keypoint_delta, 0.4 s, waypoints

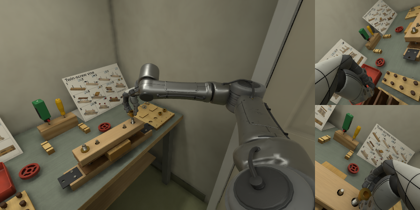R -125 417 620, -2 100 -1, -73 0 68, 27, tips 15 28 134, 26 70 135, 7 71 135, -11 46 60. L -517 366 152, 0 100 0, 34 0 -94, 0, tips 18 -45 134, 26 -55 135, 6 -53 135, -11 -45 65. Base. Head -40 31. Camera 1419, 0 52 85, 100 0 0

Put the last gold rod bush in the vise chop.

R500509500488501511510501490t500512497i499494499m500494498r500500500 L500500500t500497499i499502499m500500500r500500500 B500500500 E500500
